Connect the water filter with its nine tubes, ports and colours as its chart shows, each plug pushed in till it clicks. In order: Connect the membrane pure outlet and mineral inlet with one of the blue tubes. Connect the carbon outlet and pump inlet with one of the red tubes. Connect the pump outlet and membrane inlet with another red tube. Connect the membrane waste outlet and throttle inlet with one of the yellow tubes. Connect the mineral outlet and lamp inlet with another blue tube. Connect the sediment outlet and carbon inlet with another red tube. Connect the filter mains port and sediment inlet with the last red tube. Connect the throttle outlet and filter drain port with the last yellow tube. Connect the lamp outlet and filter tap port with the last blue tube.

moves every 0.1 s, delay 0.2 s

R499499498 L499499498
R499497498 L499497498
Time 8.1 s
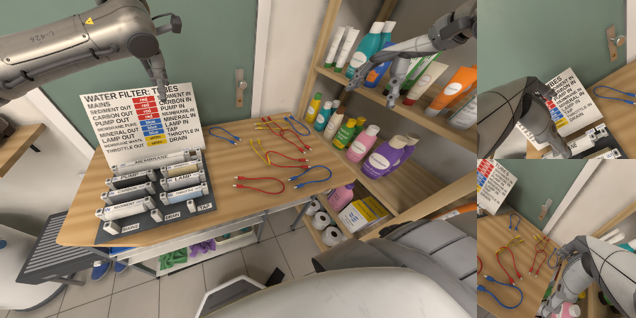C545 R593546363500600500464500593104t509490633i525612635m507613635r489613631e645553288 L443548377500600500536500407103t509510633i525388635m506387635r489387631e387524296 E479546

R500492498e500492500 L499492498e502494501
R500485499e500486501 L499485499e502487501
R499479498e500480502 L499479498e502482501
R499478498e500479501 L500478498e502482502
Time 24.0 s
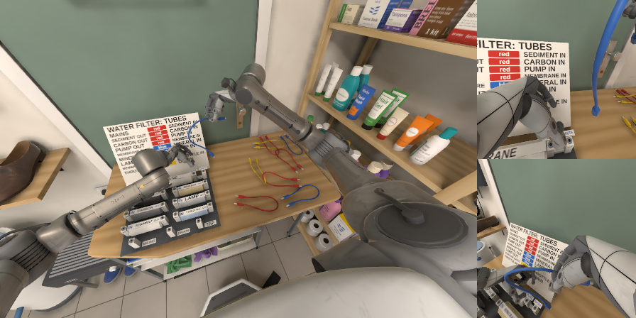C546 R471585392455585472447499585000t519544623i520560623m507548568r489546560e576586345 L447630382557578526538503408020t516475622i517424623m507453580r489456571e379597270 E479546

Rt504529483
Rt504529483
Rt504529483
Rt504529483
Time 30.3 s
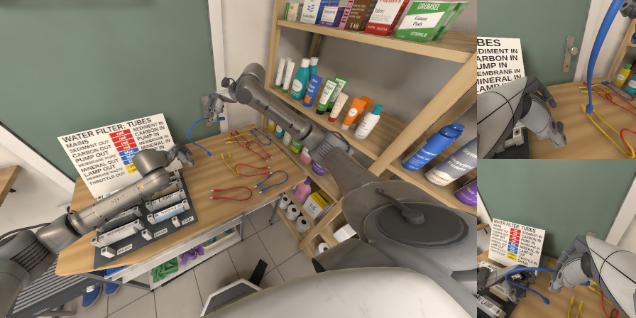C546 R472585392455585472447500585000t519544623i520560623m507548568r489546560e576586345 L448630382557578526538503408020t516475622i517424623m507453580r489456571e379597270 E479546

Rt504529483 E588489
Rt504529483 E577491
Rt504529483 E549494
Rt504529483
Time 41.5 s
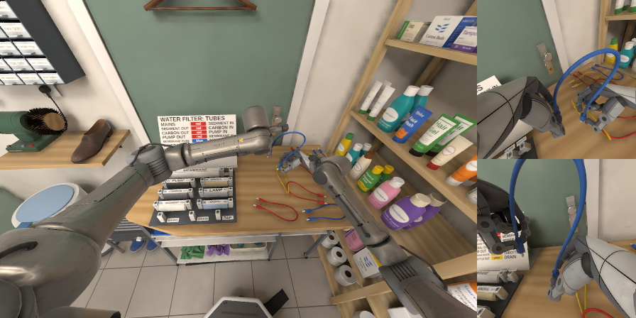C543 R549629382426567510509496599008t517533622i518568624m507547580r489543571e610623270 L535610383526596490486493401000t518461622i519437623m507451568r489454560e435580334 E503543

Rt501505500i501495500
Rt500501499i500498499
Rt501511496i502488494m500500498r500501498
Rt502521490i504479487m500500496r500500497
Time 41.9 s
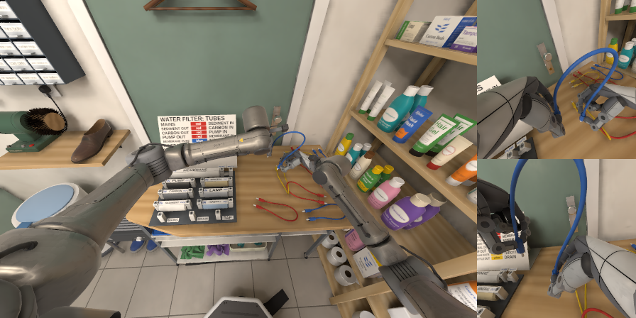C543 R549629382426567510509496599002t517538623i519564625m507547580r489543571e610623270 L535610383526596490486493401000t518461622i519437623m507451568r489454560e435580334 E503543

Rt503527487i506475484r500500497
Rt503526488i505477485m500500497r500500497
Rt503527488i505476485m500500497r500500497
Rt503527488m500500497r500500497
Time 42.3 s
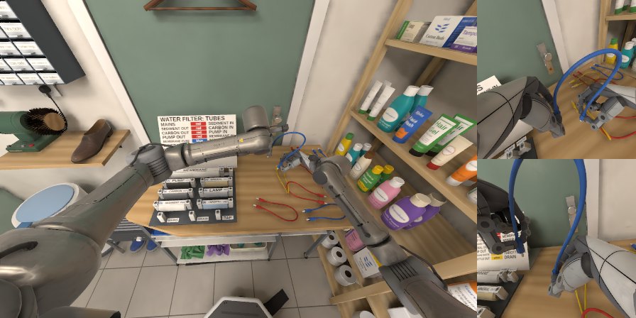C543 R549629382426567510509496599000t518538622i519563623m507547576r489543568e610623270 L535610383526596490486493401000t518461622i519437623m507451568r489454560e435580334 E503543

Rt503526487m500500497r500501497
Rt503526487m500500497r500501497
Rt503526487m500500497r500501497
Rt503526487m500500497r500501497
Rt503526487m500501498
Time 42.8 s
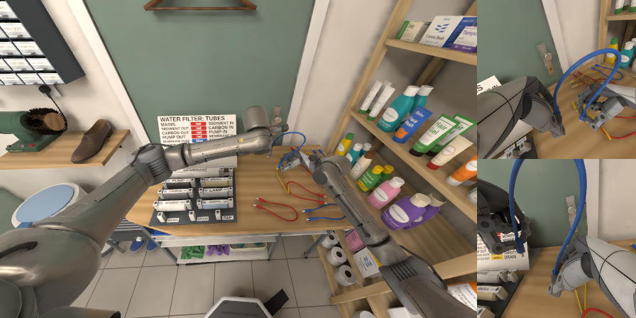C543 R549629382426567510509496599000t518539622i519563623m507547572r489544564e610623270 L535610383526596490486493401000t518461622i519437623m507451568r489454560e435580334 E503543

Rt503526487m500501498r500501498
Rt503526487m500501499r500501499
Rt503526487
R498500499t503526487r500501500
R489500501500498498500t503526487 L488502498500499499500
R477500504500496497500t503526487 L472506497501497498500
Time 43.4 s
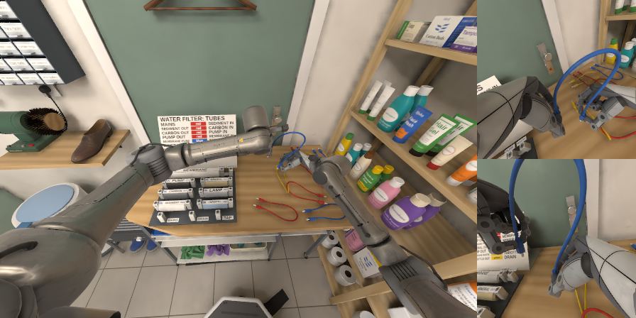C543 R549629382426567510509496599000t518539622i519563623m507548568r489546560e610623270 L535610383526596490486493401000t518461622i519437623m507451568r489454560e435580334 E503543

R459499508501493495500t503526487 L452511497501494496500e456515487
R444500512501490493500t503526487 L436515496501491494500e443518479
R437500513500489492500t503526487 L428517495501491493500e437520471
R436501513500489492500t503526487 L427518495501491494500e438519466
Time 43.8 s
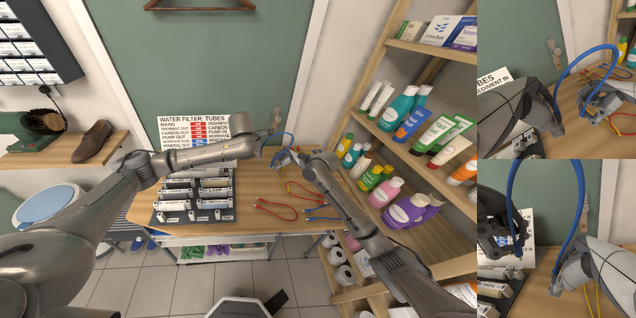C543 R537630384429571505501495600000t518539622i519563623m507548568r489547560e606622275 L521613382530595493492495400000t518461622i519437623m507451568r489454560e424584331 E503543

R437501513500489492500t503526487 L430518495501491494500e442517462
R438501513500488493500t503526487 L431518495501491494500e445513459
R438500513500488494500t503526487 L432519495501491494500e449509456
R438501513499488494500t503526487 L433520495500491493500e453506455
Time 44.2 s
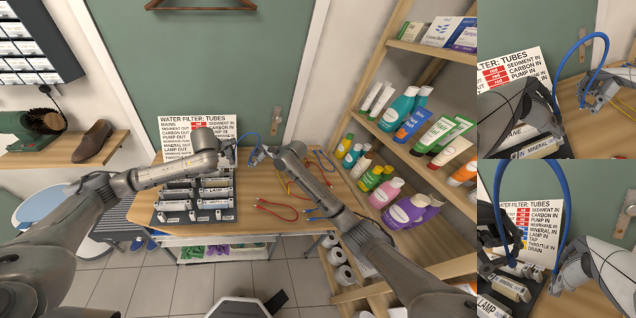C543 R511631390438578493484497599000t518539622i519563623m507548568r489547560e593618292 L492621381540592500505497400000t518461622i519437623m507451568r489454560e398592316 E503543

R441503513499489494500t503526487 L437521495500491493500e460504456
R446507512499489495500t503526487 L442524495500492494500e467504458
R462514508500492497500t503526487 L459526496500495496500e480506468
R482521503500497499500t503526487 L479529498500497498500e494511481
